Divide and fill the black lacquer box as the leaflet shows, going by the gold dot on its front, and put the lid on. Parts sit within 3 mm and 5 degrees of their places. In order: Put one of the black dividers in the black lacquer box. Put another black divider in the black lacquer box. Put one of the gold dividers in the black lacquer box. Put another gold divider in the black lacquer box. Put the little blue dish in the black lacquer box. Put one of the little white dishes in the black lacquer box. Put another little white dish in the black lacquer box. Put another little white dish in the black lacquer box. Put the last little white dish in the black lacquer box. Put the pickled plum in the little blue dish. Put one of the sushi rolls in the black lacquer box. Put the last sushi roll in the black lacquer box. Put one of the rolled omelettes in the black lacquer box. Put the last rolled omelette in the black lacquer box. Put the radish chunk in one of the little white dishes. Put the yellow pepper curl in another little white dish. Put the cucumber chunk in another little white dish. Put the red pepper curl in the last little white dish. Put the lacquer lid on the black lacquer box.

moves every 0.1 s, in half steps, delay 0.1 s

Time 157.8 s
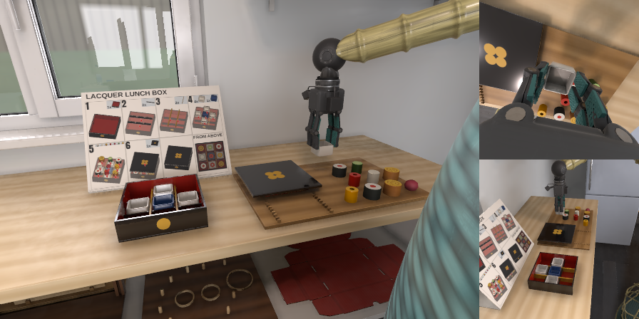C521 R554560435500600500597500525049e655473380

R407496445e434482513
R406498444e431484512
R407498445e429484511
R408498447e426486510
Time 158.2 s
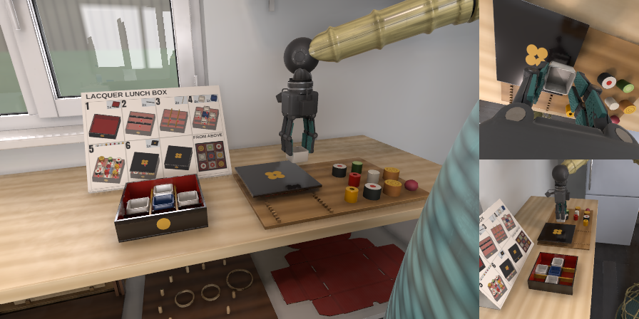C521 R536559425500600500597500525049e644470382

R405498446e425488508
R407498445e421490506
R407498445e420490502
R407498445e419492501
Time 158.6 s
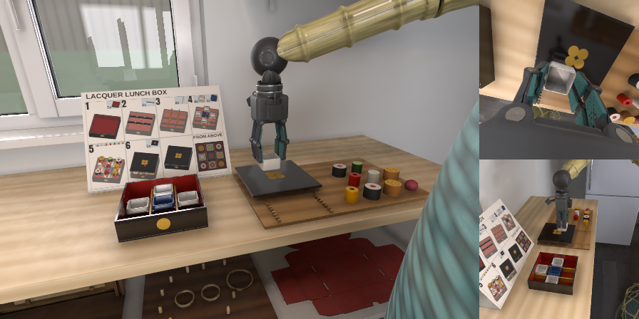C521 R515559413500600500597500525049e626466384

R407498445e418492499
R405498446e416494495
R407498445e415496494
R407498445e413498490
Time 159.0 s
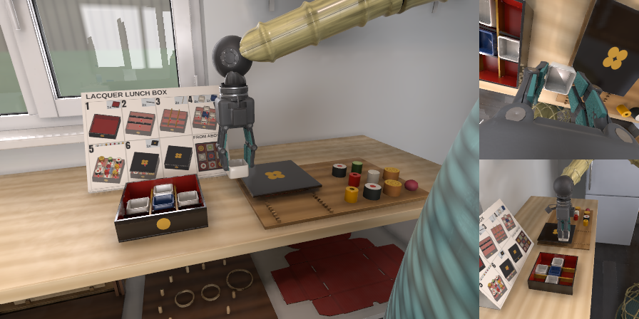C521 R492559399500600500597500525049e602464383

R408498447e414500487
R407502445e413504486
R407504445e414506483
R413506449e417508481
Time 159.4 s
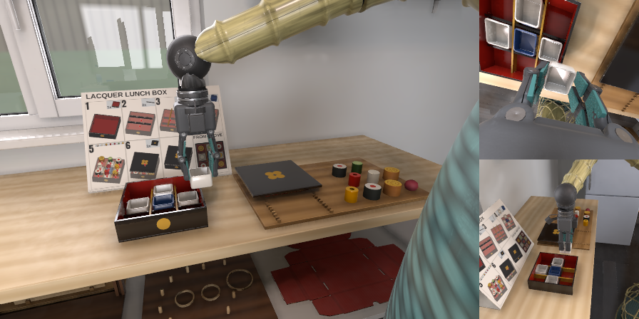C521 R473559389500600500597500525049e587464380

R423510455e425512483
R447516469
R471518484
R490512494
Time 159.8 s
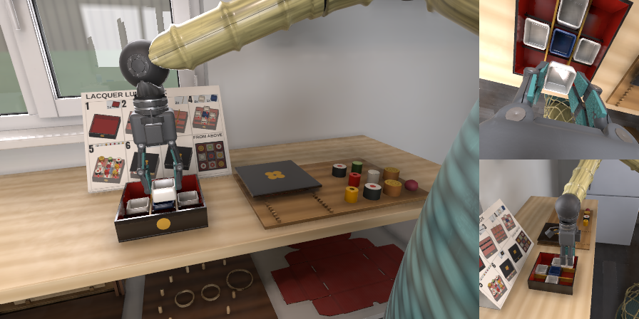C521 R456562379500600500597500525049e570467377

R499502498
hold
hold
R500500500
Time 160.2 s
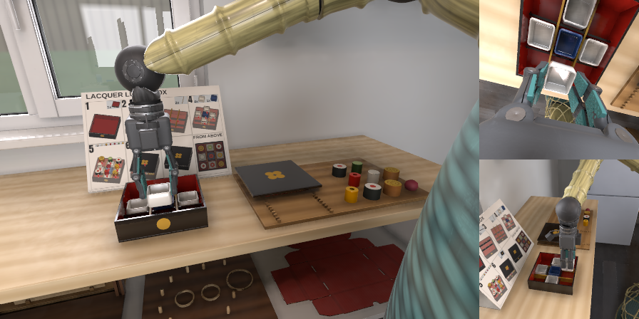C521 R455563378500600500597500525049e570467377

hold
hold
R503500501
hold
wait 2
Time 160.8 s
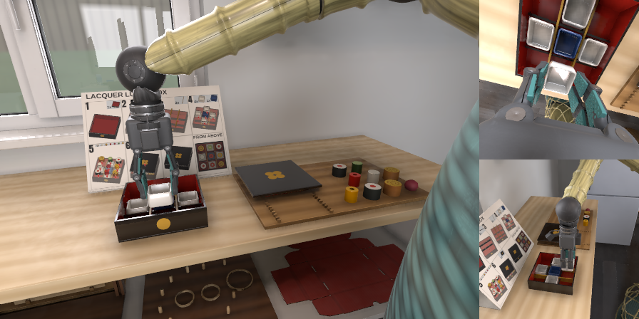C521 R456563378500600500597500525049e570467377

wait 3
R500522500
R500544500e489522508
R500556500e488528511
R500554500e488524511
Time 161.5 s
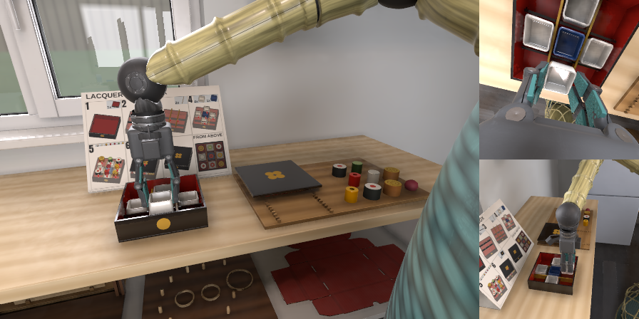C521 R455569378500600500597500525049e569469378

R499540498e490518507
R501528497
R502514499
R500504500500500500510
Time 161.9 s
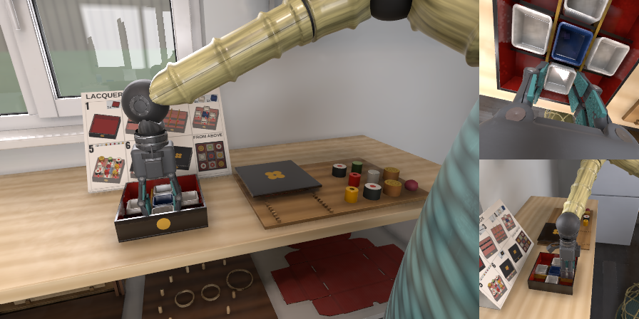C521 R455577378500600500597500525049e567474379

R500502500500500500506
hold
hold
hold
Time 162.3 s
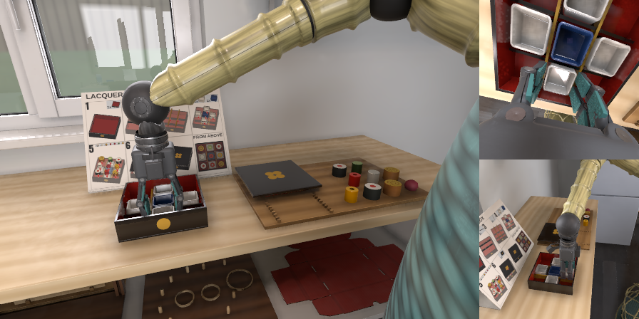C521 R456578378500600500597500525055e567474379

hold
hold
R499476498
R500452500
R508438502e520474494
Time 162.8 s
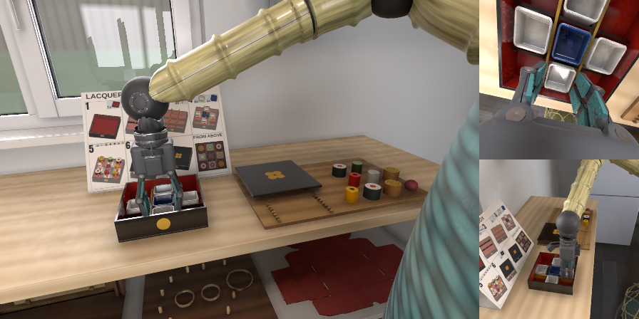C521 R455572378500600500597500525055e568471378

R522440504499500498487e533476498
R551458511e555474505
R578482515e575478512
R597494520500500500500e590480515
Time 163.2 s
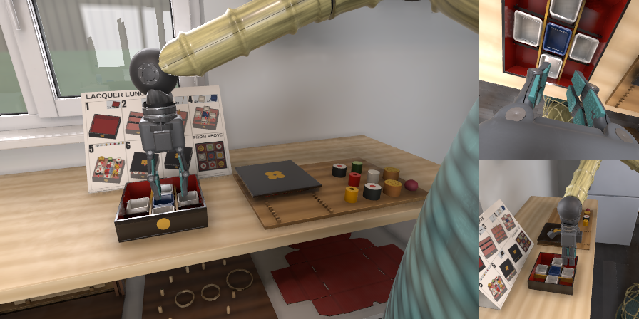C521 R464564380500600500597500525042e575467378

R605500523e598482513
R606500520e601484510
R608500519e601488507
R609500521e602492504
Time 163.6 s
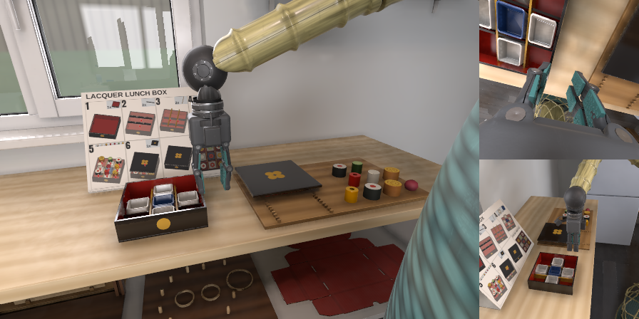C521 R487563384500600500597500525042e596462381

R607500522e602494500
R607500522e602496495
R607500522e603498492
R608500519e601500489
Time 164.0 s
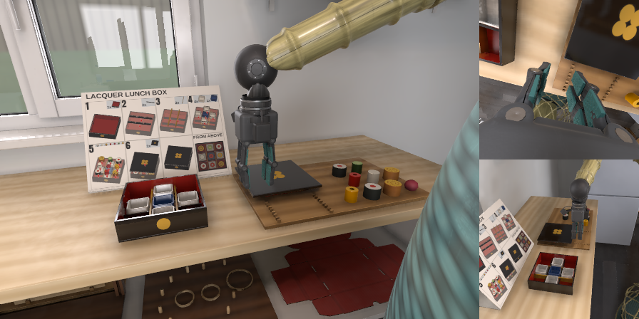C521 R514563390499600500597501525042e625461380

R609502521e602504486
R607502522e601508482
R607500522e601510477
R606500520e601512473
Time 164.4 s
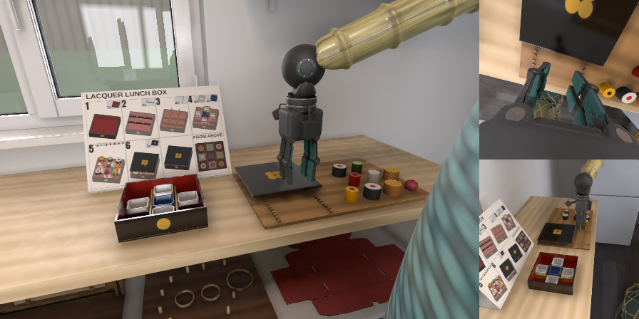C521 R535564394500600500597500525042e643462377

R606500520e599516469
R605500523e597518466
R608500524e596520460
R606500520e593522457
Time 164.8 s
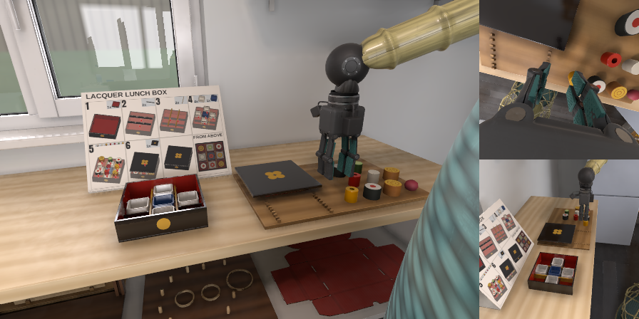C521 R559564398500600500597500525042e666466370

R607502522e593528454
R607500522e590530452
R607502522e586534449
R607502522e582538449
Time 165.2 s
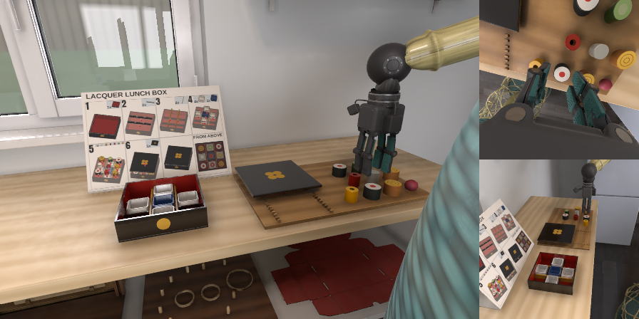C521 R583564403499600500597501525042e687472360

R605506523
R600512521
R587516519e557538458
R559520512
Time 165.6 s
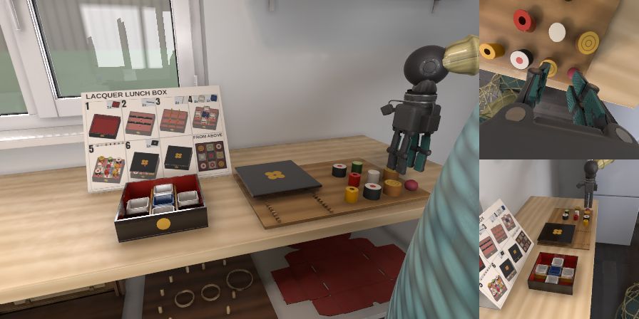C521 R608567407500600500597500525042e708483346

R529522507
R509514504
hold
R500500500500500500500
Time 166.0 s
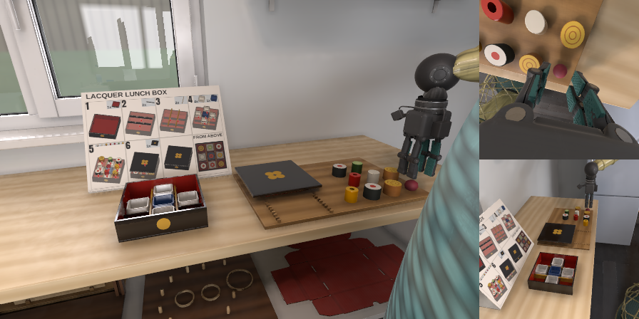C521 R612570408500600500597500525042e710485344

hold
hold
hold
hold
hold
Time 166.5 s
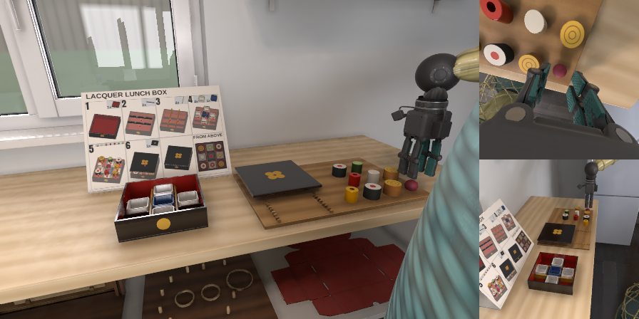C521 R612570408500600500597500525042e710486344

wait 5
R497514504
R498530508
R498532505
R501526502
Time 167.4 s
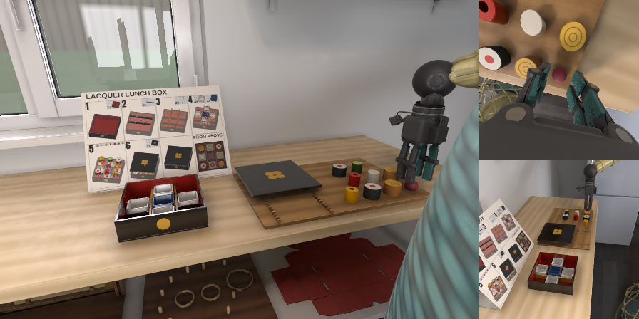C521 R612575410500600500597500525042e709486346

R499514498
hold
hold
R500500500500500500479
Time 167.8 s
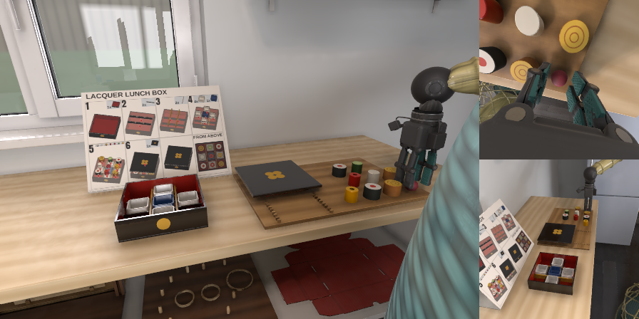C521 R612577410500600500597500525042e709487347

hold
hold
hold
hold
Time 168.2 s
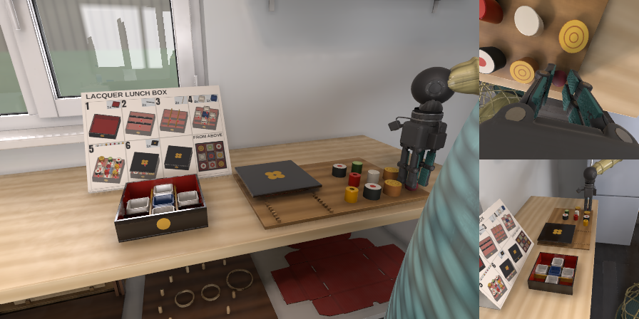C521 R612577410500600500597500525024e709487347

hold
R499476498e503498494
R497454499e503492489
R495436498e500478487
R487430500e494472492
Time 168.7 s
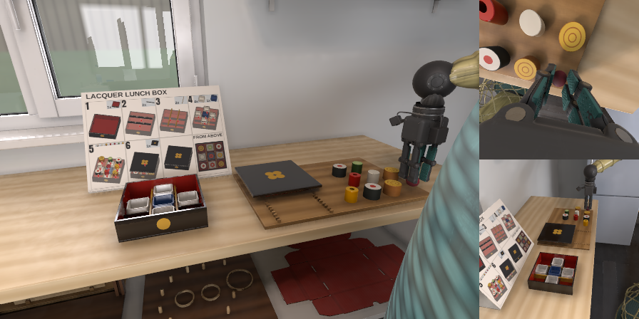C521 R612571409500600500597500525024e709485344

R464448497e478470510
R440472494e461470528
R416488491e441464543
R401496490e430460551
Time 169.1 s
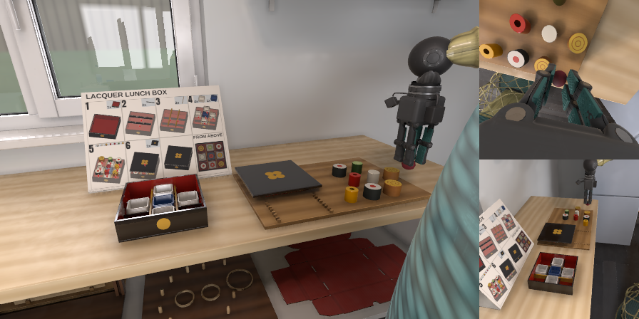C521 R605561409500600500597500525024e705480347

R396498488e422464553
R396498488e419468553
R394498489e417472549
R394498489e414474546
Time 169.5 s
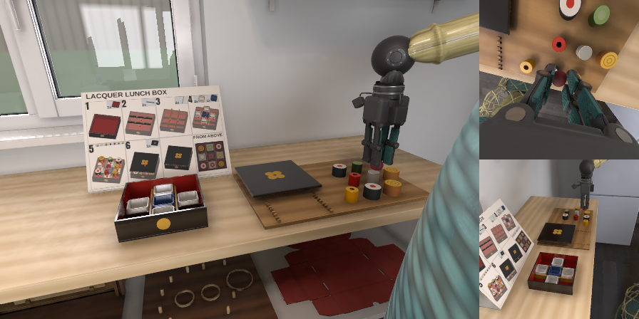C521 R579560406501600500597499525024e682469362

R393500487e411476546
R394500489e409478542
R394498489e407482539
R394498489e407486534
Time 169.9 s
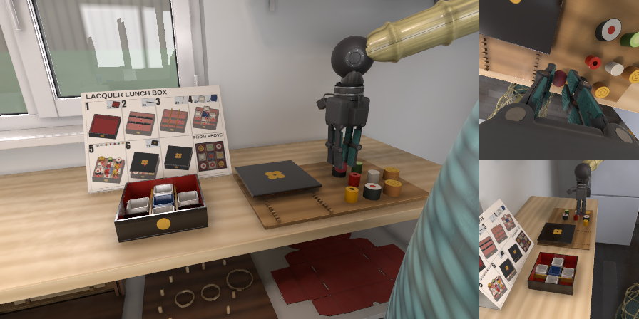C521 R556560404501600500597499525024e661464371

R394500489e406488532
R396500488e404490529
R394498489e402492525
R394498489e403498523
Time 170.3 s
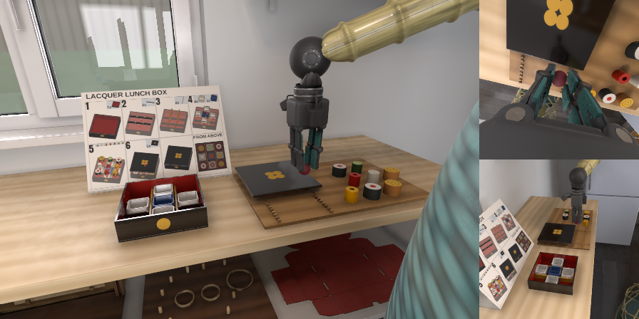C521 R532560401501600499597500525024e640461378

R394498489e403500518
R394500489e403500514
R396500488e404504511
R394498489e403508509
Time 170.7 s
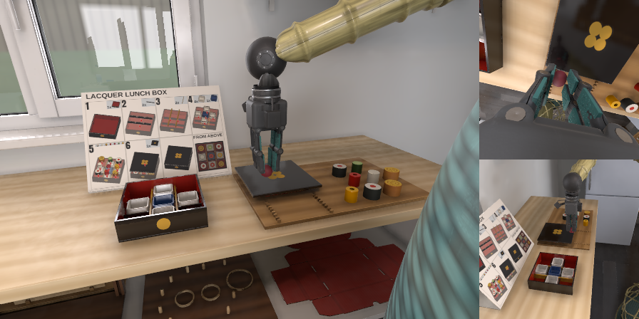C521 R512560399501600499597500525024e623461381

R394498489e403510505
R394498489e402510500
R396500488e403514498
R396500488e405518497
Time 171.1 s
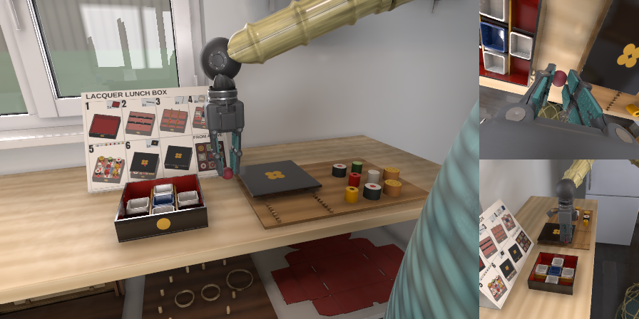C521 R485559396501600499597500525024e595464382

R395502491503500501500e405520492
R397502490e405522488
R404508490e412526488
R418512492e426526490
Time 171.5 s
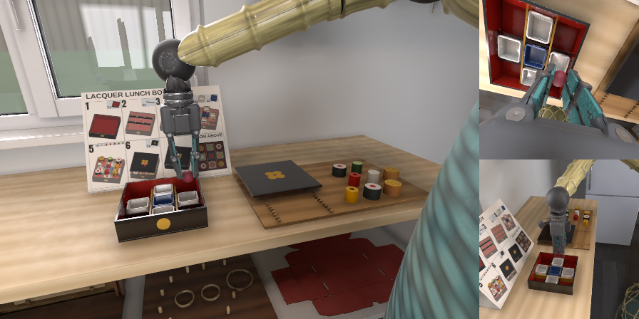C521 R462560394501600500597499525024e574469380

R445516495
R471518497
R490510499
hold
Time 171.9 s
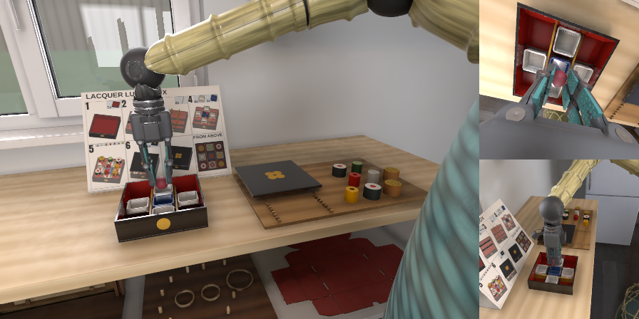C521 R452563393501600500597499525024e566473379

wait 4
R500500500
hold
hold
R500518500
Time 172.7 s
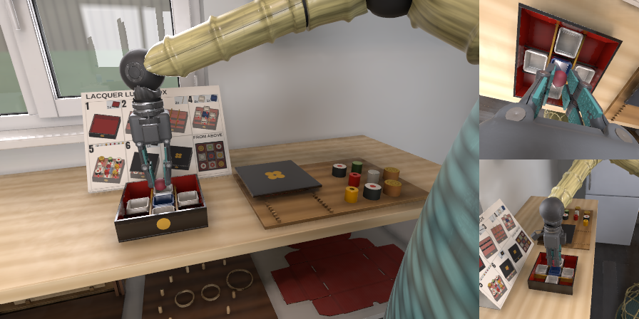C521 R452564393500600500597500525024e566473379

R501534502
R499542503
R500542500e494522510
R501534497
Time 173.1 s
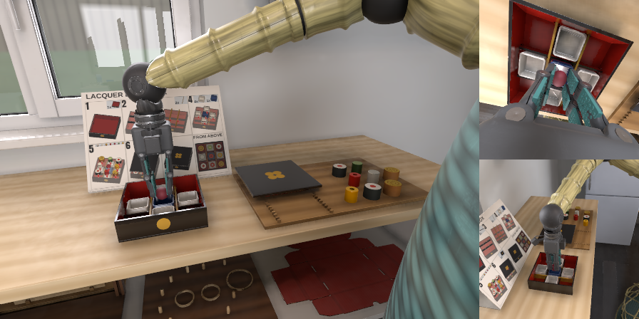C521 R452572393500600500597500525024e565476380

R500522500
R500510500
R500502500500500500510
hold
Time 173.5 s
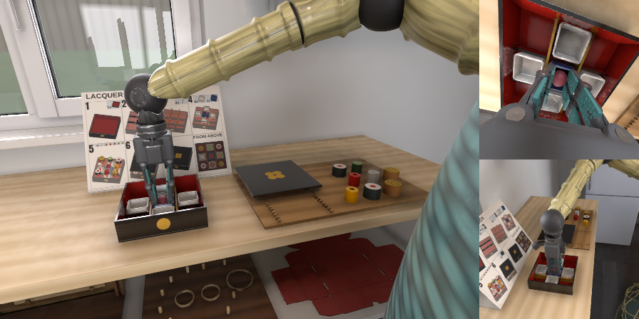C521 R452575393500600500597500525024e564478380

hold
hold
hold
hold
R500478500
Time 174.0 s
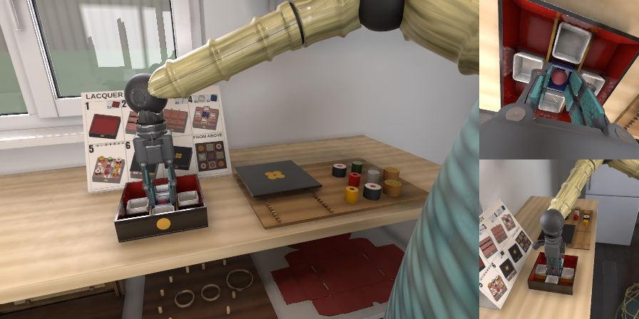C521 R452575393500600500597500525034e564478380

R502454499
R511446503e520478496
R524452507498500501516e531482504
R550468516e551482511
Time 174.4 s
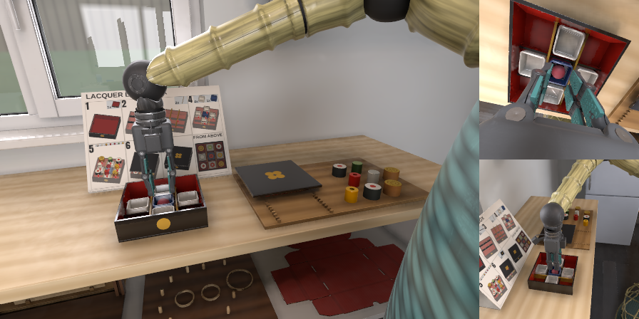C521 R453568393500600500597500525034e566474379

R574486524497500499500e569484518
R592496528e581488520
R599500533496500497500e590490520
R604500533e593492516
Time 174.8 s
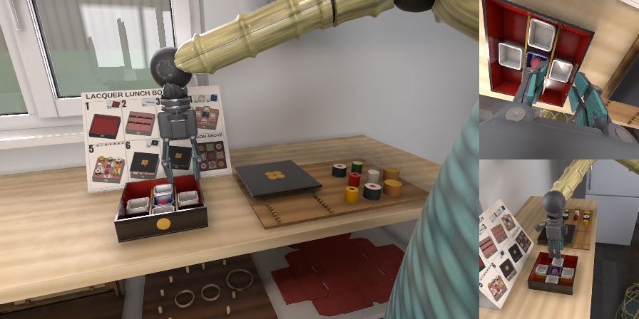C521 R468563398500600499597500525050e581470382

R601500532496500497500e593494513
R603500531e592498510
R604500533496500497500e594498506
R602498534495500498500e592500503
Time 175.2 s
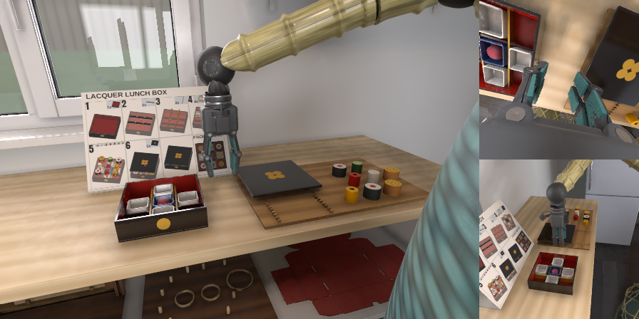C521 R491563405501600497597500525050e603469385

R601498532e591500501
R601500532496500497500e589504497
R601500532e588506494
R604500533496500497500e588508491
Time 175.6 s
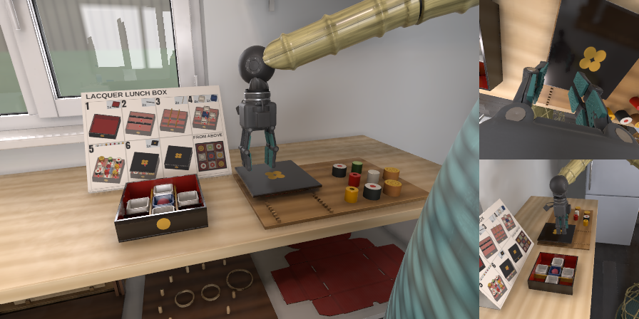C521 R514563412501600494597500525050e623469386

R604498533e586508490
R601500532497500499500e582510488
R601500532496500497500e580512484
R601500532e576512482
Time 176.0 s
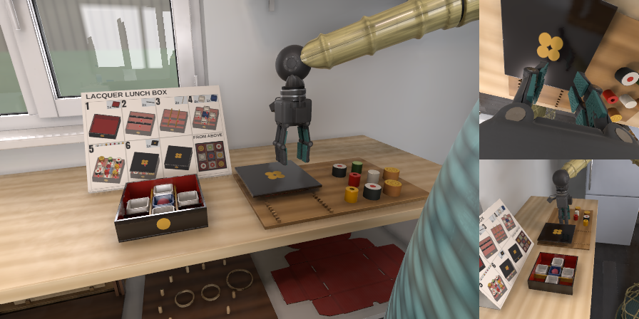C521 R540563420502600492597501525050e648472382

R599502533497500499500e575512478
R601504532e573516479
R598508529498500496500e567518480
R579512525496500497500e551518484
